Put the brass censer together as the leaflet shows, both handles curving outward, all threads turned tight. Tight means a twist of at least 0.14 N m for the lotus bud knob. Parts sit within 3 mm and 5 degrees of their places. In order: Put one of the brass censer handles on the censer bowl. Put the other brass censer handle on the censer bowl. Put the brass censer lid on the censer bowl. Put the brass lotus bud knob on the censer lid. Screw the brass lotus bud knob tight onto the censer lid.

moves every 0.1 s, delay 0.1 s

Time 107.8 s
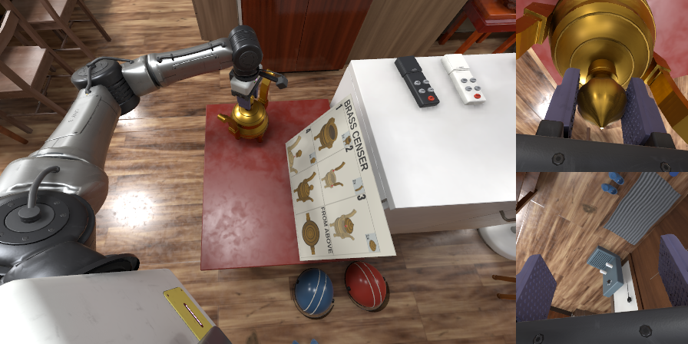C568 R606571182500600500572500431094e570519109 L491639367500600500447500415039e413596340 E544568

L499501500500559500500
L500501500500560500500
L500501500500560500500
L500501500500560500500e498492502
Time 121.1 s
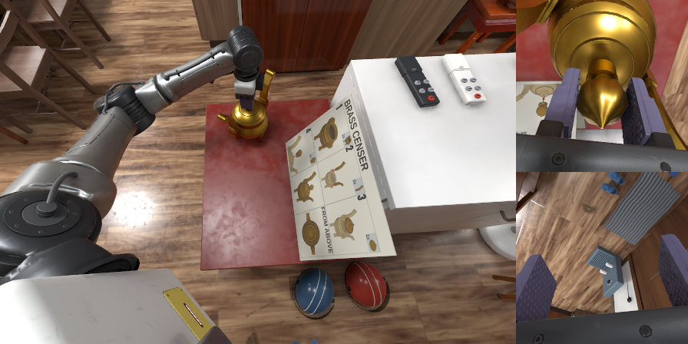C568 R606571182500600500572500431094e570519109 L491639367500600500517500599039e417610335 E544568

L500509500500542500500
L500508500500547500500
L499508500500548500500
L500507500500548500500
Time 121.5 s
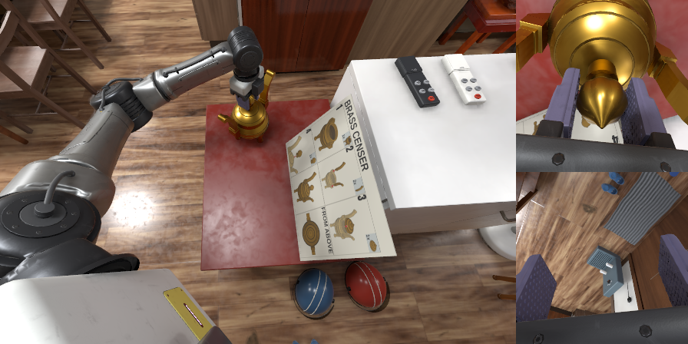C568 R606571182500600500572500431094e570519109 L491639367500600500565500576039e416608336 E544568

L500506500500548500500
L500506500500549500500
L500506500500549500500
L500507500500548500500
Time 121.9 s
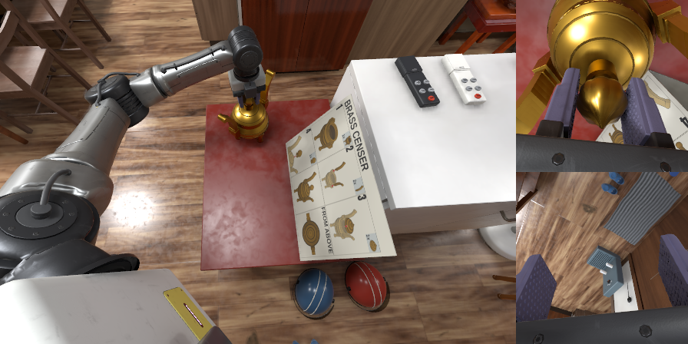C568 R606571182500600500572500431094e570519109 L491639367500600500598500518039e415605337 E544568

L500507500501548500500
L500506500501548500500
L500506500500549500500
L500507500500549500500
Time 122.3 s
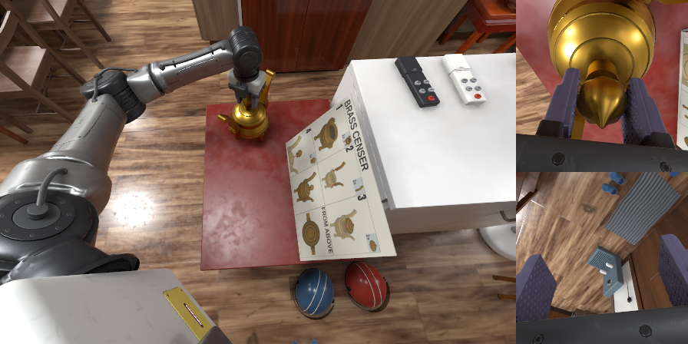C568 R606571182500600500572500431094e570519109 L491639367500600500588500452039e414602338 E544568

L500507500500548500500
L500507500500548500500
L500506500500549500500
L500506500500549500500
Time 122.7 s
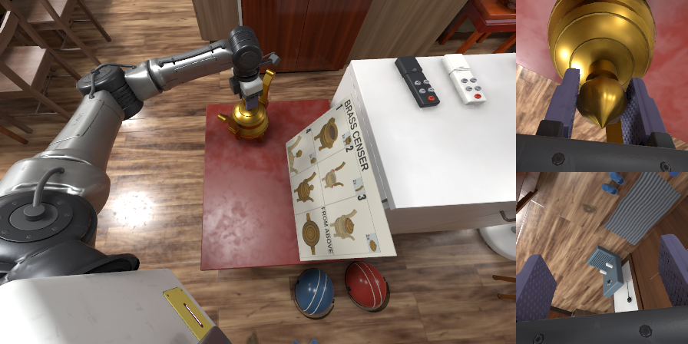C568 R606571182500600500572500431094e570519109 L491639367500600500538500407039e414600339 E544568

L500507500500548500500
L500507500500548500500
L500507500500549500500
L500507500500549500500
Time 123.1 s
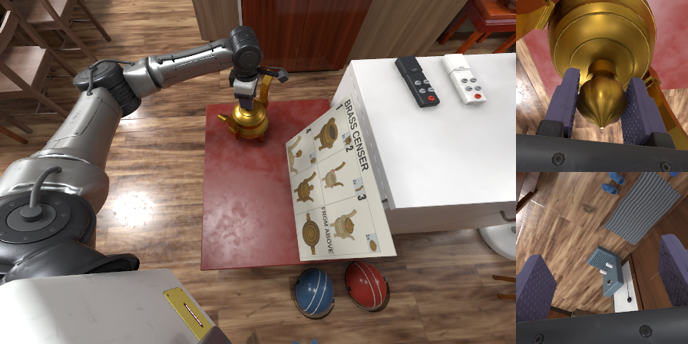C568 R606571182500600500572500431094e570519109 L491639367500600500471500404039e414598340 E544568

L500506500500548500500
L500506500500548500500
L500507500500549500500
L500507500500549500500
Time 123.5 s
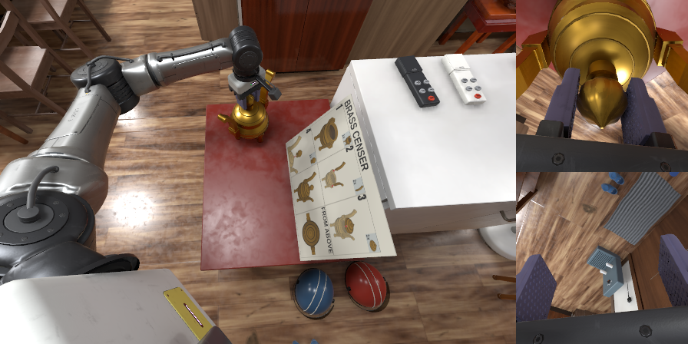C568 R606571182500600500572500431094e570519109 L491639367500600500417500445039e413596340 E544568

L500507500500548500500
L500506500500548500500
L500507500500548499500
L500507499500547499500
